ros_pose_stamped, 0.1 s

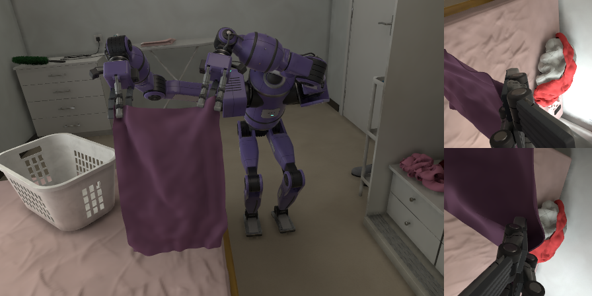R 661 -599 1038, 71 0 -71, 71 0 71, 0. L 662 -318 1038, 67 -31 -67, 71 0 70, 0. Camera 1687 -349 1375, -90 5 -43, 9 99 -7
right_pose: {position: {x: 0.6614, y: -0.5995, z: 1.0378}, orientation: {x: 0.654, y: 0.652, z: 0.272, w: 0.271}}
right_gripper: {position: 0.0000}
left_pose: {position: {x: 0.6615, y: -0.3177, z: 1.0377}, orientation: {x: 0.688, y: 0.603, z: 0.162, w: 0.370}}
left_gripper: {position: 0.0000}

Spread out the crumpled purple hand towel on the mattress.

right_pose: {position: {x: 0.6681, y: -0.5997, z: 1.0359}, orientation: {x: 0.652, y: 0.650, z: 0.277, w: 0.276}}
right_gripper: {position: 0.0005}
left_pose: {position: {x: 0.6677, y: -0.3177, z: 1.0378}, orientation: {x: 0.687, y: 0.601, z: 0.170, w: 0.372}}
